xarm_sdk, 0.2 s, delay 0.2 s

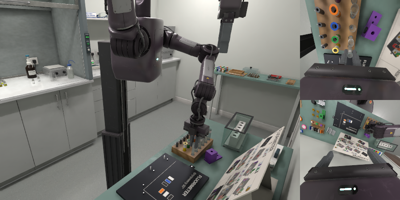R 391 -268 586, 0 0 -100, 0 100 0, 110. L 349 -74 95, 0 0 -100, 90 -43 0, 14. Base. Camera 348 -857 639, -26 89 -38, 96 29 2
right.set_servo_cartesian([391.3, -267.9, 586.3, 179.8, 0.0, -180.0])
right.set_gripper_position(850)
left.set_servo_cartesian([348.7, -73.8, 95.1, 180.0, 0.0, 64.7])
left.set_gripper_position(112)
base.move(0.0, 0.0, 0.0)

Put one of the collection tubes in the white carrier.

right.set_servo_cartesian([391.5, -267.9, 586.3, 179.9, 0.0, -180.0])
left.set_servo_cartesian([349.3, -73.4, 144.7, 179.9, 0.0, 64.7])
left.set_gripper_position(82)
